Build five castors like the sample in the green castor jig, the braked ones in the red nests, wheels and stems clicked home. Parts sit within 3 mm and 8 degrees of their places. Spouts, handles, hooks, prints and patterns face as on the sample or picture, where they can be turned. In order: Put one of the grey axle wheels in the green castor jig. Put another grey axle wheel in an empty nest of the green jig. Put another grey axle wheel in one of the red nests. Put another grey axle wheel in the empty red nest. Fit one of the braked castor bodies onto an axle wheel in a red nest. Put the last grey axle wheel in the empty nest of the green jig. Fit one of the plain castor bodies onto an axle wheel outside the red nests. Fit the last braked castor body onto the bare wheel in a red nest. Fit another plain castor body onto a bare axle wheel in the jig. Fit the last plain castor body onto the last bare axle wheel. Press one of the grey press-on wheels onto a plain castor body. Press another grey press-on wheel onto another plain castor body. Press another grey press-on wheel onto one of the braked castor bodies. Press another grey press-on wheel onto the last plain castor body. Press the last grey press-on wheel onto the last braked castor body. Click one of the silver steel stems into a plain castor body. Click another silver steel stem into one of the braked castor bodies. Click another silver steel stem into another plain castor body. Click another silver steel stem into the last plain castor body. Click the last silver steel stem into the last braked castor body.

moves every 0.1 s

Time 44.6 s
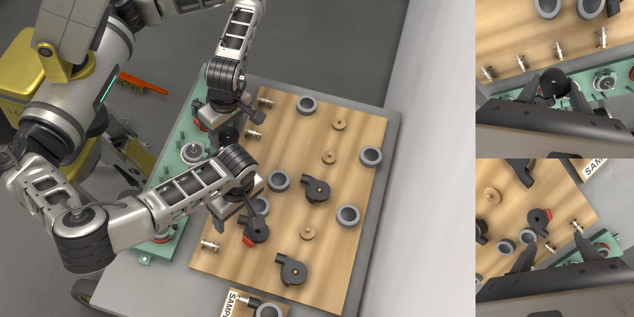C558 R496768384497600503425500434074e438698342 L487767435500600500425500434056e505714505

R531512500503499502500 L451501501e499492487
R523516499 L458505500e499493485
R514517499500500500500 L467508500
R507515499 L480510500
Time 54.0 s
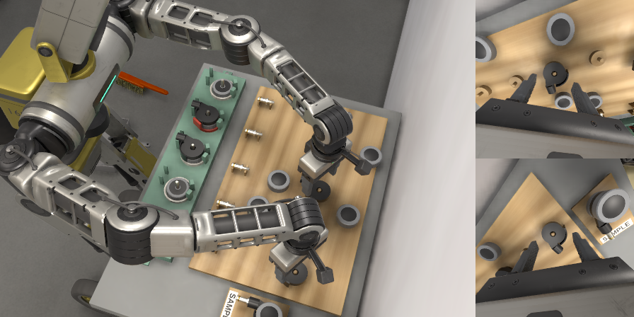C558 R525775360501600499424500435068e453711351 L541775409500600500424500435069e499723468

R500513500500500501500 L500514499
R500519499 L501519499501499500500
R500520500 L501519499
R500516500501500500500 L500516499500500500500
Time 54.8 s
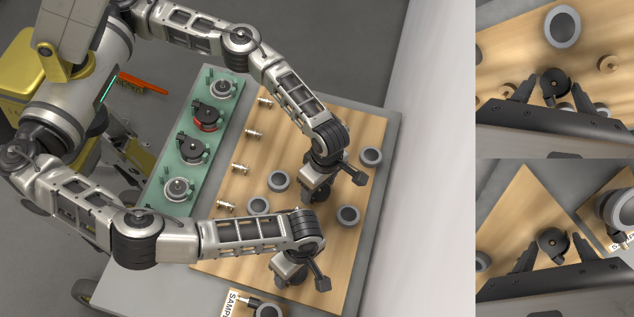C558 R525784360500600500424500435068e454716351 L541785408500600500425500434069e499728467

R500501500500500500474 L500500500500500500473
R500500500
hold
hold
R500498500 L500499500
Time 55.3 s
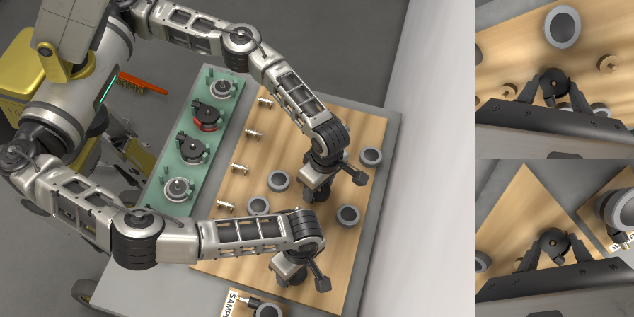C558 R525784360500600500424500435056e454716350 L541785409500600500425500434056e499728467

R500492500 L500491500
R500483500 L499480500
R498471502 L496467504
R494464504 L493460510e505475517
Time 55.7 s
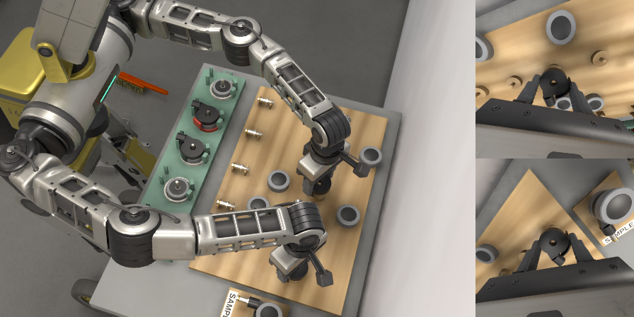C558 R524775360500600500424500435056e453713351 L540774410500600500425500434056e500724468

R485469511e487476495 L486468520
R477478518 L479482528
R471486523 L474492535
R466493527 L469497540
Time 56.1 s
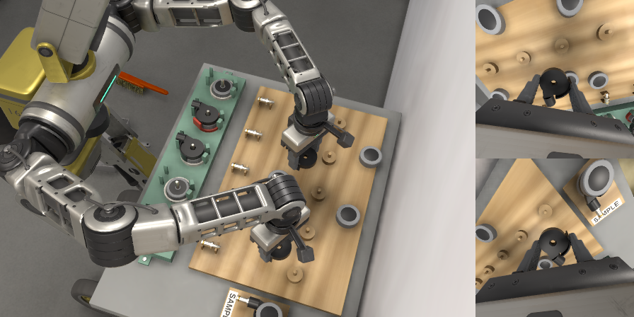C558 R514767368500600500424500435056e447704347 L531767423501600500425501434056e505718487

R462499530 L467499543
R460500531 L467500544e499497553
R461500531 L467500544e495497550
R461500531 L466500544e492499548
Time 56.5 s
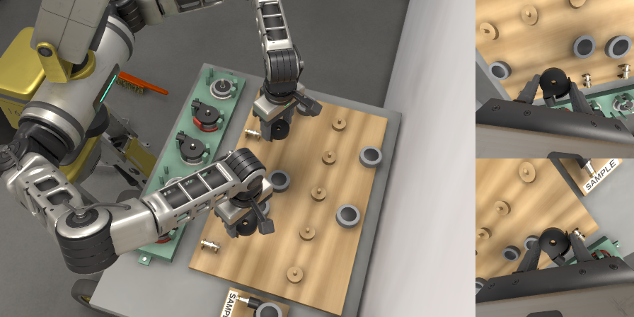C558 R497767382500600500424500435056e439699342 L517767442501600500425501434056e505716510

R461500531 L467500544e489502547
R461500531 L467500544e486502545
R461501531 L467501543e483503544
R461500530 L467500543e479503545
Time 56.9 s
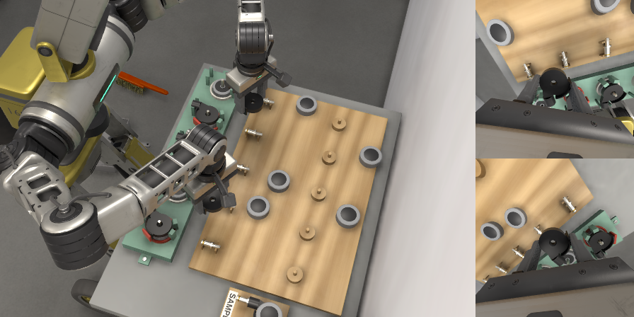C558 R480767395500600500424500435056e435694342 L503767461501600500425501434056e499717530

R462500530 L468500543
R463500529e499486510 L468500543
R467503526 L471503539
R473507521 L476507532
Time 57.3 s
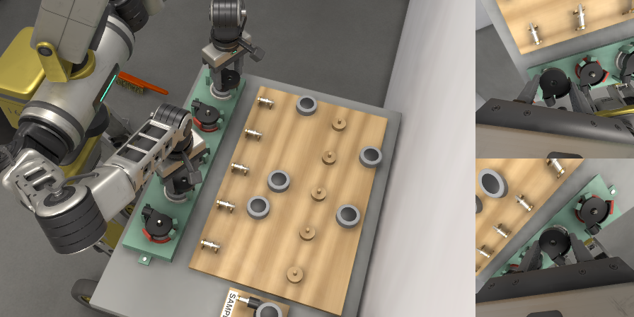C558 R465768407500600500424500435056e434688346 L490768479501600500425501434056e487720549

R482510514 L483510522
R491510507 L491510512
R497508503 L496508505
L499504501
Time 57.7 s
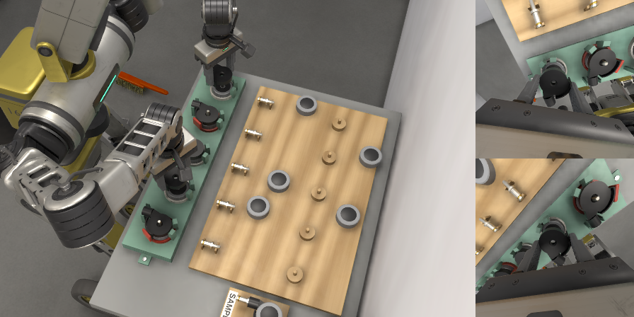C558 R461771410500600500424500435056e437688348 L486771484500600500425500434056e481723555

hold
hold
R501504499 L500503500500499500500
R502508498 L500507500
R501512499 L500512500500499500500
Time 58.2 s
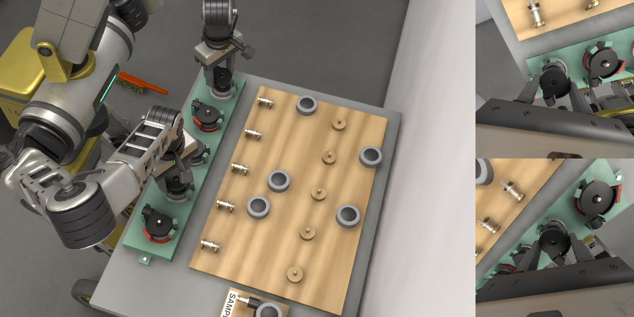C558 R461773410500600500424500435056e438689348 L486773484500600500425500434056e481724555

R500513500 L500514500
R500513500e505502504 L500513500
R500511500 L500510500
R500508499 L500507500
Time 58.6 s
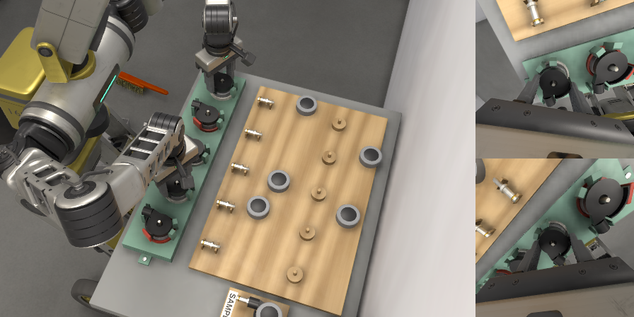C558 R461778410500600500425500434056e440691349 L486778484500600500426500433056e481726555

R501506499 L500505500
R501503499
L500501500
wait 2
R500500500500500500500
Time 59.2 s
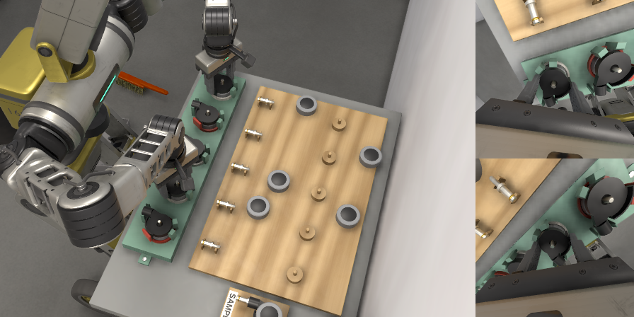C558 R461780410500600500425500434056e441691350 L486780484500600500426500433056e481726555

hold
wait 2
R500500500500500500510 L500501500500500500510
hold
hold
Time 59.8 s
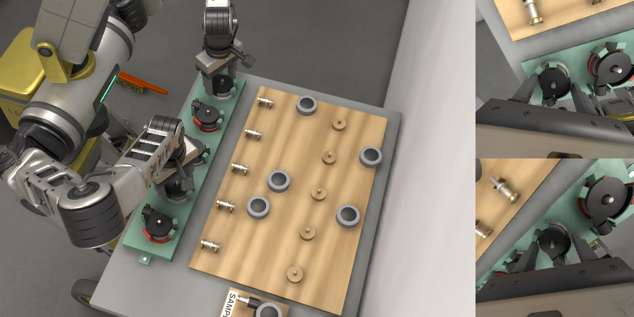C558 R461780410500600500425500434066e441691350 L486780484500600500425500433066e481726555

hold
R500497500 L500496500
R501489499 L500488500
R505480499 L504481499
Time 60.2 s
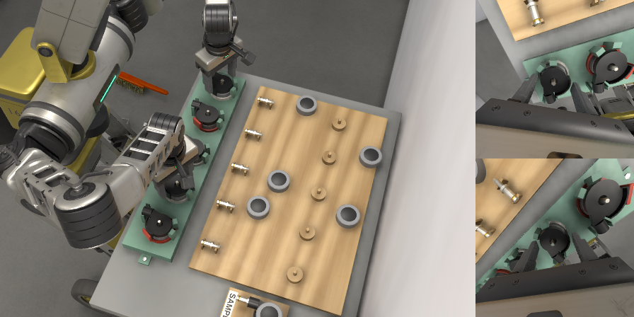C558 R461777410500600500425500434066e439691349 L486777484500600500426500433066e481726555

R513474501500499500500 L512475497500499500500
R523476503499495500500 L521476495500495500500
R533487504499489500500 L530487493500489500500
R541497505500485500500e518508511 L538497492500484500500
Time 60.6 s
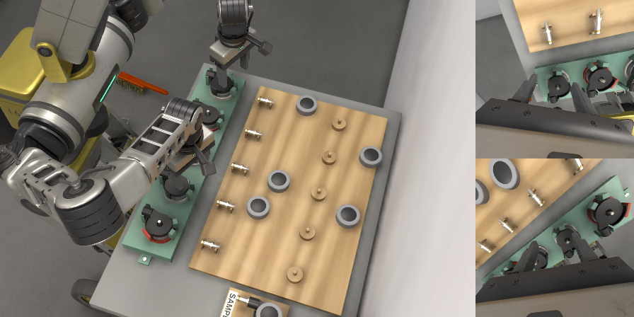C558 R473769411500600500432499426066e440690350 L497769481500600500434500425066e484723552

R548500506501483500500e522511515 L545500491500483500500
R552500506500482500500 L549500490500483500500
R553500506500482499500 L551500489500483500500
R552501506500483499500 L550501489500482499500e516494478
